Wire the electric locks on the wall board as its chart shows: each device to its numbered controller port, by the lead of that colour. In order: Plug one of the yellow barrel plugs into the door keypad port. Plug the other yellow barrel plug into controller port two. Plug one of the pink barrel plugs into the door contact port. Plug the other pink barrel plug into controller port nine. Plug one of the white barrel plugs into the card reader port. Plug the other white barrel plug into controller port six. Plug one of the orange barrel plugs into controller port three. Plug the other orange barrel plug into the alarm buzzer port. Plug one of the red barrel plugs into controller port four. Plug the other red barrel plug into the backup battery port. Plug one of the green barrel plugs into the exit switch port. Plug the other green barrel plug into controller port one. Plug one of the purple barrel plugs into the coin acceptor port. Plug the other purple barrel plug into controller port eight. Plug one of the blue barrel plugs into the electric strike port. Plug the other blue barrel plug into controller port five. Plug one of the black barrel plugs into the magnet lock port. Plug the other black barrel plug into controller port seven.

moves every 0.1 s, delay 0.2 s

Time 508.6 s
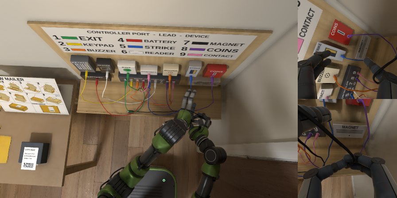C578 R556772291516551585598483492000t500492628i512501628m488512631e539757161 L543743303540536584524585453080t500549645i512452646m488452647e463745207

R507471501520490481500 L471525481481486484500
R509466501523489478500 L473525475485484481500
R509464501524489477500 L476524472488484479500
R509465502524490476500 L477524471488483478500
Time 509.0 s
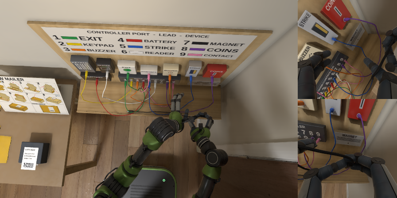C578 R558766291515535593595470496000t500492628i512501628m488512631e538757159 L533751298535551578544565438080t500549645i512452646m488452647e458748206

R509466502523490476500 L478523471488483478500
R510466503523491475500 L478523472488483478500t500499501
R510465503523492475500 L479523472488483478500
R509464503523493474500 L479522473487484479500t500498500i500502500m500502500
